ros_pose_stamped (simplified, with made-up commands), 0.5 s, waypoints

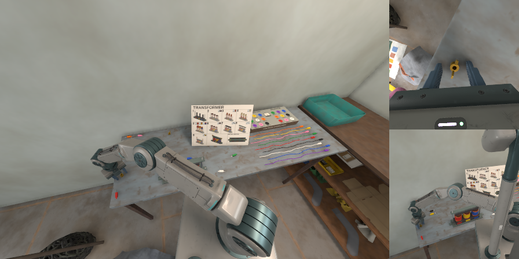R 276 647 15, 1 0 -100, 82 -58 0, 48. Base. Head 6 49. Camera 1 158 811, 66 7 -75, 10 -99 0
pose: {position: {x: 0.2755, y: 0.6471, z: 0.0148}, orientation: {x: 0.889, y: 0.459, z: 0.004, w: 0.001}}
gripper: {position: 0.0477}
base: {forward: 0.0000, left: 0.0000, turn_left: 0.000}
head: {pan: 0.101, tilt: 0.850}

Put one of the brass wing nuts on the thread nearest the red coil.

pose: {position: {x: 0.2757, y: 0.6470, z: 0.0155}, orientation: {x: 0.889, y: 0.459, z: 0.004, w: 0.001}}
gripper: {position: 0.0097}
head: {pan: 0.103, tilt: 0.851}
